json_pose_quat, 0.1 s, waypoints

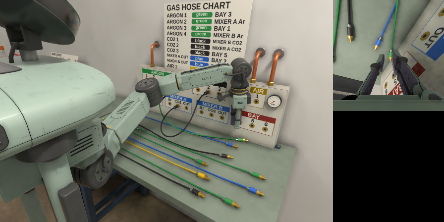R 808 -224 104, 12 -3 -99, 87 49 10, 21. Base. Camera -8 -458 519, 73 55 -41, 60 -80 -1
{"arm": {"position": [0.808, -0.224, 0.104], "rotation": [0.061, 0.507, 0.860, 0.019], "gripper": 0.021}, "base": [0.000, 0.000, 0.000]}

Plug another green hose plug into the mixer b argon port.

{"arm": {"position": [0.813, -0.199, 0.043], "rotation": [0.059, 0.504, 0.861, 0.017], "gripper": 0.020}, "base": [0.001, 0.000, 0.000]}
